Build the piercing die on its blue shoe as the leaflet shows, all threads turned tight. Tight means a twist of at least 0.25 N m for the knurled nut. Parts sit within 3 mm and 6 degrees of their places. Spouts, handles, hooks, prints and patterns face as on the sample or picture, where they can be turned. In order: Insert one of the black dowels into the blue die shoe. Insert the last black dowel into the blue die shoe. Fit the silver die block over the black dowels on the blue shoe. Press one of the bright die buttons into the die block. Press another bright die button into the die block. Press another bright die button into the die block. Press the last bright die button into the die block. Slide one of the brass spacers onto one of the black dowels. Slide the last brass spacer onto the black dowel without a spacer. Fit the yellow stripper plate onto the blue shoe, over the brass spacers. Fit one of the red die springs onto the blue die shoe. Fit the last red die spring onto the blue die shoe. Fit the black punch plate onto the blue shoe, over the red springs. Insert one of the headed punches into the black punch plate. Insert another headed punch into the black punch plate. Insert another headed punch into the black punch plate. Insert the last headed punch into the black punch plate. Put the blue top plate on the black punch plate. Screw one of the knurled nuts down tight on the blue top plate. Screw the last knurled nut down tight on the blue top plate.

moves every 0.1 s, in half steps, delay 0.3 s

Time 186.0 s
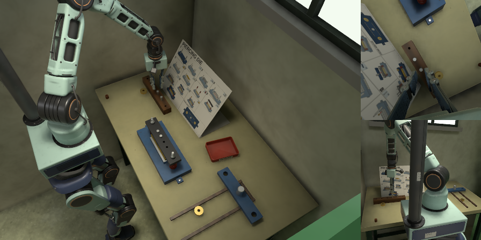C553 R478746490500600500402500478025e421615461

R500512500
R500522500
R498528499
R498526499
R500522500
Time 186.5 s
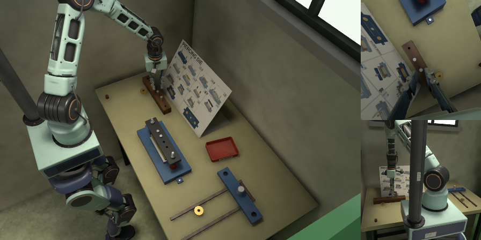C553 R478747490500600500402500478025e422616462

R500514500
R500508500
R500504500
hold
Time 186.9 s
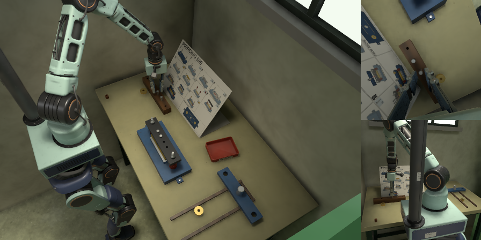C553 R478753490500600500402500478025e424618464

hold
R500500500500500500475
hold
hold
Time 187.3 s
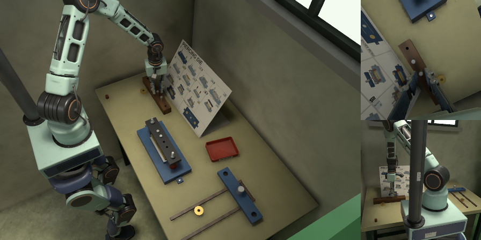C553 R478753490500600500402500478025e424618464

hold
hold
hold
hold
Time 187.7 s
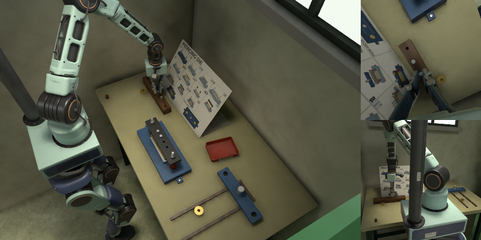C553 R478753490500600500402500478012e424618464

hold
R500486500
R500470500e483488493
R500452497
R499438494
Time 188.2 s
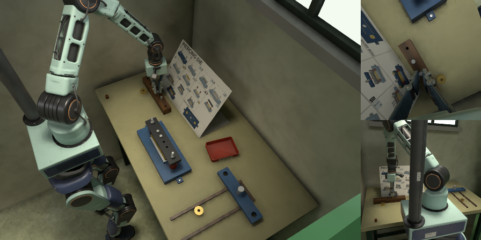C553 R478752490500600500402500478012e424618464

R504424473
R507420449
R509432425
R510448409e491460440
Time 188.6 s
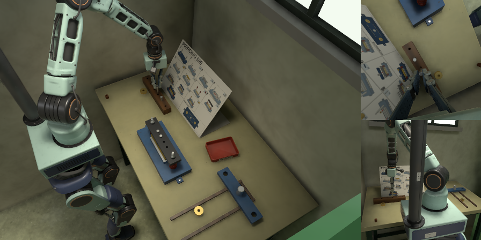C553 R478739488500600500402500478012e419611457

R512462403
R510472402
R513476399
R512480396
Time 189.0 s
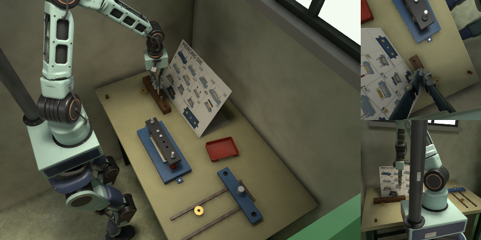C553 R480727469500600501402500478012e417601443

R511484398
R514484397e498486454
R513484399e497488459
R511486398497502500500
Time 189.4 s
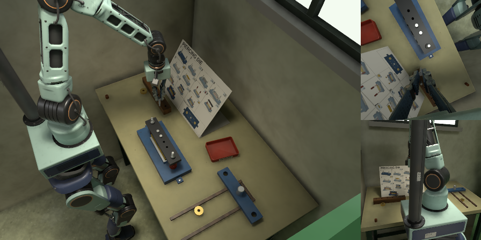C553 R483722446500600501402500478012e418595429

R512488396
R513494399
R511500412
R508508433
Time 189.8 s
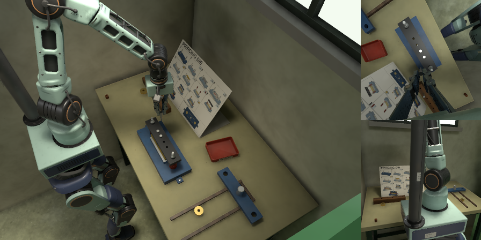C553 R485719424499600501402500479012e418593419

R506516457
R503520475
R501518491
R501514498
